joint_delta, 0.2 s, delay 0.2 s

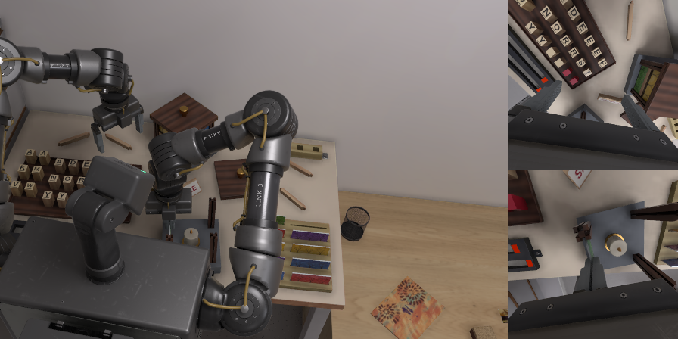R joints 121 2 -106 126 -60 16 20, 357 -31 112, 0 0 -100, 24 -97 0, 2. L joints 133 12 -130 96 -57 38 -138, 540 150 201, 0 0 -100, 78 -62 0, 110. Torso joints 721. Base. Camera -411 -260 1266, 65 3 -76, 15 -98 10

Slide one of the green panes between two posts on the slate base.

R440480464499500426500499 L501500501501500500501500 B500500500
